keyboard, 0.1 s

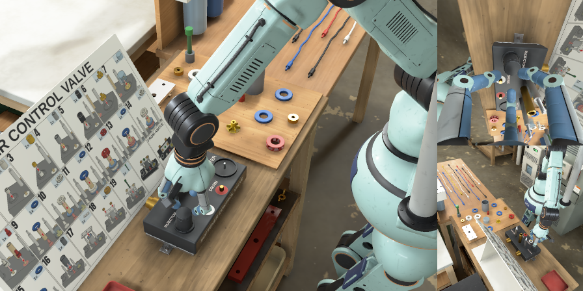R -52 945 785, -5 99 10, -59 -11 80, 35, tips 0 -25 145, 24 9 146, -21 15 146. Base. Camera 1067, 1 71 71, 100 -1 0

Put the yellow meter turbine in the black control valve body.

> d16 r2 w14 q2 z2 thumb 0 -1 1
